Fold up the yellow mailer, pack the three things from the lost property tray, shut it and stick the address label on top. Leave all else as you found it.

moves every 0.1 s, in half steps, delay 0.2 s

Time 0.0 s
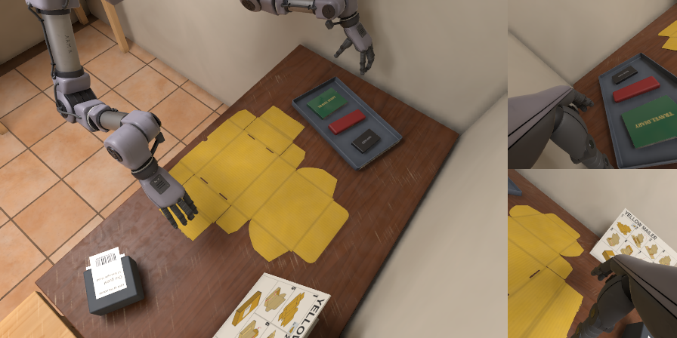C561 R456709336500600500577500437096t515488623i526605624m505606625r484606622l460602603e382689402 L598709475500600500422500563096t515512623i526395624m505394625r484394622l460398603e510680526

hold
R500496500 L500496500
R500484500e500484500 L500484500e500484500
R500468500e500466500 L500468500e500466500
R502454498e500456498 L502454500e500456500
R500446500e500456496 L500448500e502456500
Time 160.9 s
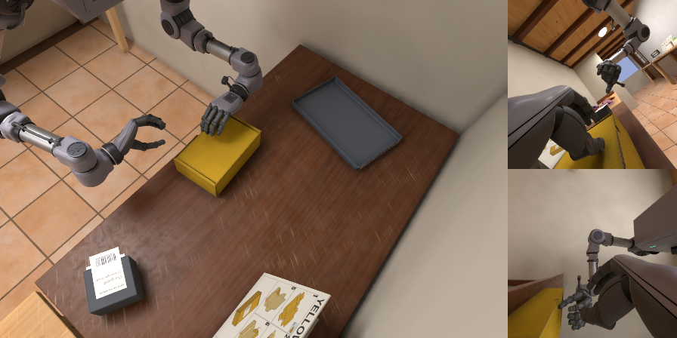C561 R439705388588539527490461591030t515524624i522569626m505569625r487570622l467571609e333668386 L474718403459571442541571558030t516476624i522431625m505431625r487430621l467430609e444685492

R501488486508506502500 L500486500
R504478470516512505500 L502472500
R503478450522516507500 L510462499t499499500
R506486436526520507500 L524462501500498500500t499498500
R506492432528520508500 L536468500
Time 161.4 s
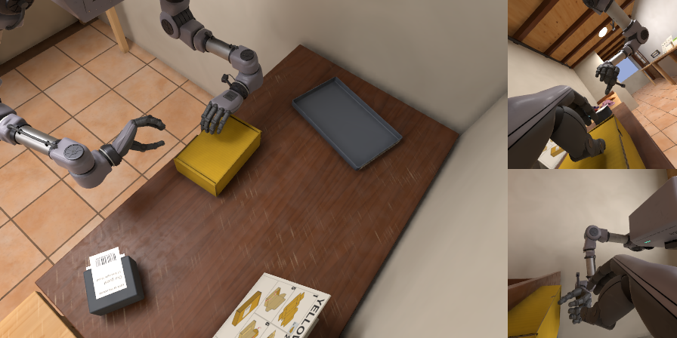C561 R439703385588539525495455589030t515524624i522569626m505569625r487570622l467571609e331666382 L474715403459571442541571558032t516478624i522431625m505431625r487430621l467430609e444685492

R506496432528520510500 L542474500500498500500t500498500
R506498430528522510500 L546478501t500499500
R506500432528522508500 L546484503500498500500
R506502432526520507500 L548486503
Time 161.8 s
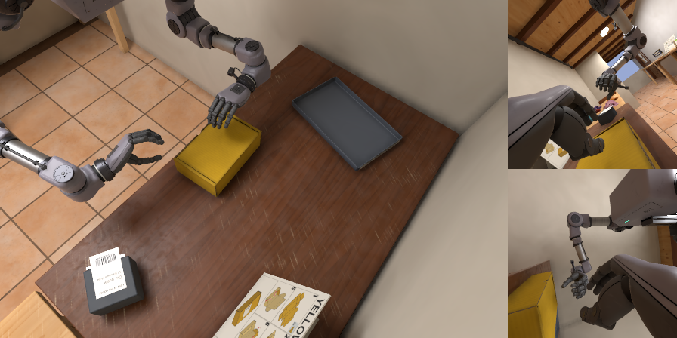C561 R441701370589541520511438578030t515524624i522569626m505569625r487570622l467571609e331662371 L481707404460571442540571558030t515476624i522431625m505431625r487430621l467430609e450686494

R506504430526522507500 L550486501500498500500
R506504430526522507500 L548490501500498500500
R504506430528522510500 L548492503500498500500
R506506432528520510500 L548492501498498500500
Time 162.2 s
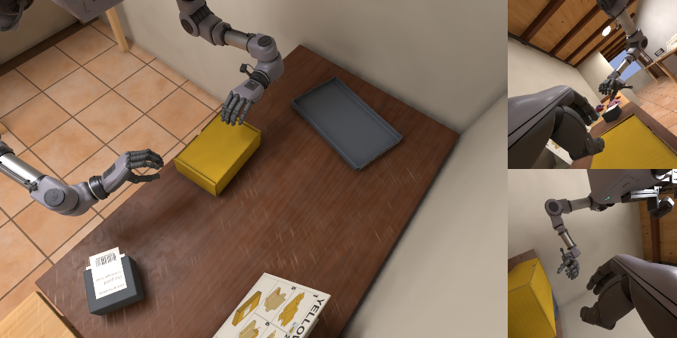C561 R442701354589543515527425560030t515524624i522569626m505569625r487570622l467571609e333660366 L492704404461571441539571559030t515476624i522431625m505431625r487430621l467430609e461685496

R506508432528520508500 L550492501500498500500
R506508432526522507500 L550496503500498500500
R506510434526522509500 L548498503500498500500
R504516432528520510500 L550504501500498500500
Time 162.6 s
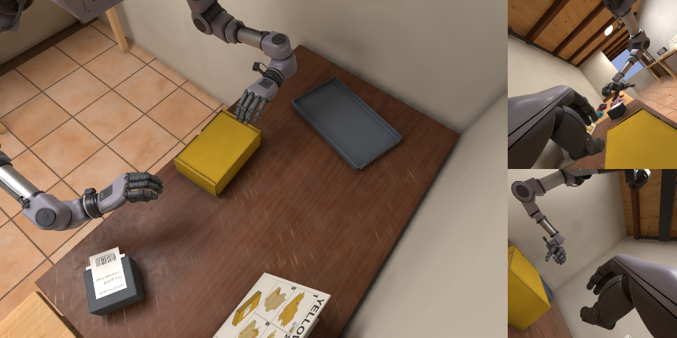C561 R443702338588547511540416538030t515524624i522569626m505569625r487570622l467571609e336660362 L503702404462571441539571559030t515476624i522431625m505431625r487430621l467430609e471683496

R506520434526520507500 L548508501500498500500
R505524452522518507500 L534516502500498500500
R502528470516514507500 L518522501
R501518486508508504500 L508514500
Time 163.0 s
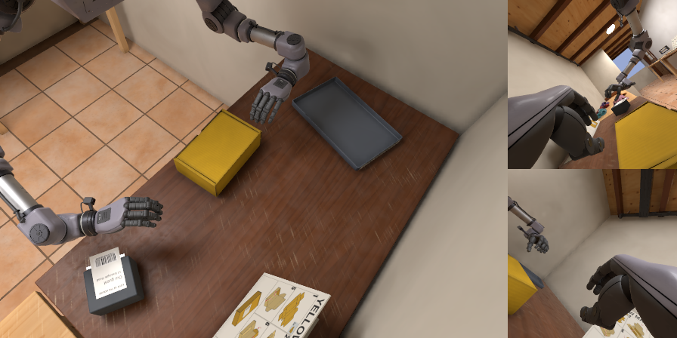C561 R444706323586551507549414513030t515524624i522569626m505569625r487570622l467571609e340662360 L514703404462570440538571560030t515476624i522431625m505431625r487430621l467430609e480681495

L502504500
hold
R498500500500500500500
hold
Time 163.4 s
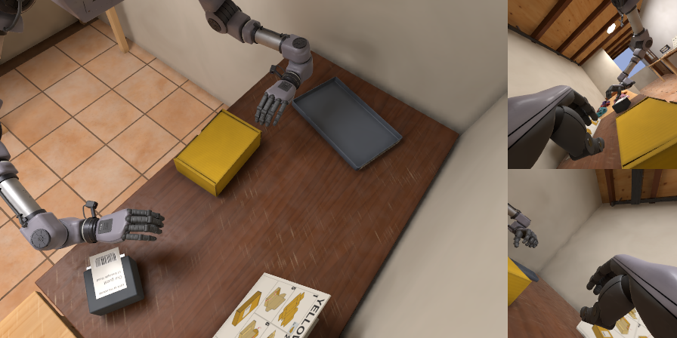C561 R444710319585553506553415503030t515524624i522569626m505569625r487570622l467571609e343663360 L516705405462570440537571560030t515476624i522431625m505431625r487430621l467430609e482680494

B500499498
B494493489
B485482472
B475473456
